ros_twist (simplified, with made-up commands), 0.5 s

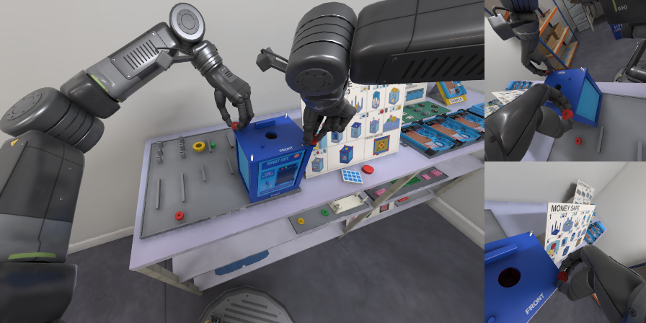R 490 -78 221, 1 -2 -100, 81 -59 2, 16, tips 15 31 124, 24 61 125, 6 63 125, -10 42 56, -22 42 51. L 523 122 219, 2 -2 -100, 27 96 -2, 16, tips 16 -32 124, 24 -62 125, 7 -64 126, -10 -42 56, -22 -41 51. Base. Head 12 38. Camera 155 19 472, 67 16 -73, 20 -98 -3

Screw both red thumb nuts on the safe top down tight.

right_twist: {linear: {x: -0.002, y: 0.000, z: 0.002}, angular: {x: 0.00, y: 0.00, z: -0.21}}
right_gripper: {position: 0.022}
right_thumb: {thumb_x: -0.004, thumb_y: -0.043, thumb_z: 0.013}
right_index: {index_x: 0.003, index_y: 0.025, index_z: 0.006}
right_middle: {middle_x: 0.001, middle_y: 0.024, middle_z: 0.009}
right_ring: {ring_x: 0.000, ring_y: 0.000, ring_z: 0.000}
right_little: {little_x: 0.000, little_y: 0.000, little_z: 0.000}
left_twist: {linear: {x: 0.000, y: -0.002, z: 0.000}, angular: {x: 0.01, y: 0.00, z: -0.22}}
left_gripper: {position: 0.023}
left_thumb: {thumb_x: 0.002, thumb_y: 0.038, thumb_z: 0.011}
left_index: {index_x: 0.003, index_y: -0.021, index_z: 0.004}
left_middle: {middle_x: 0.001, middle_y: -0.027, middle_z: 0.008}
left_ring: {ring_x: 0.001, ring_y: 0.003, ring_z: 0.001}
left_little: {little_x: -0.001, little_y: 0.002, little_z: 0.001}
cmd_vel: {linear: {x: 0.000, y: 0.000}, angular: {z: 0.000}}
head: {pan: 0.00, tilt: 0.00}
